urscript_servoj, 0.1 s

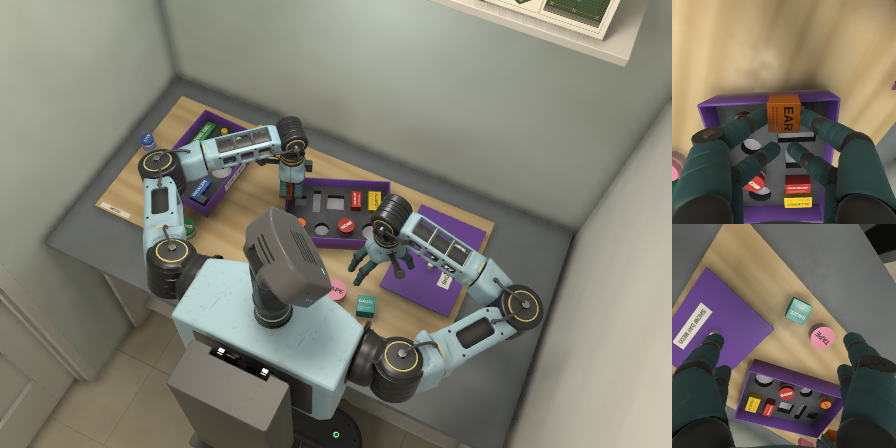R joints 79 42 -73 127 -91 103 130, 353 -108 199, 0 0 -100, -69 72 0, 112, tips 19 -66 131, 19 66 131, -19 66 131, -19 -66 131. L joints 72 43 -76 93 -103 93 67, 505 197 113, -1 0 -100, 94 33 0, 25, tips 18 20 130, 19 -21 131, -19 -11 128, -19 11 128. Torso joints 700. Base. Camera -345 -266 1555, 48 19 -86, 42 -91 3
servoj([1.3843, 0.7365, -1.2758, 2.2192, -1.5814, 1.7907, 2.2653]) # right
rq_move(0) # right
set_thumb([0.019, -0.066, 0.131]) # right
set_index([0.019, 0.066, 0.131]) # right
set_middle([-0.019, 0.066, 0.131]) # right
set_ring([-0.019, -0.066, 0.131]) # right
servoj([1.2588, 0.7551, -1.3194, 1.6297, -1.7943, 1.6203, 1.1756]) # left
rq_move(198) # left
set_thumb([0.018, 0.020, 0.130]) # left
set_index([0.019, -0.021, 0.131]) # left
set_middle([-0.019, -0.011, 0.128]) # left
set_ring([-0.019, 0.011, 0.128]) # left
set_torso([0.700])
set_base([0.000, 0.000, 0.0000])

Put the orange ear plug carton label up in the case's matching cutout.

servoj([1.3841, 0.7368, -1.2751, 2.2202, -1.5804, 1.7902, 2.2660]) # right
servoj([1.2741, 0.6154, -1.3288, 1.4534, -1.8212, 1.6032, 1.1919]) # left
rq_move(232) # left
set_thumb([0.018, 0.013, 0.129]) # left
set_index([0.019, -0.009, 0.127]) # left
set_middle([-0.019, -0.009, 0.127]) # left
set_ring([-0.019, 0.007, 0.127]) # left
set_base([0.000, 0.000, 0.0001])
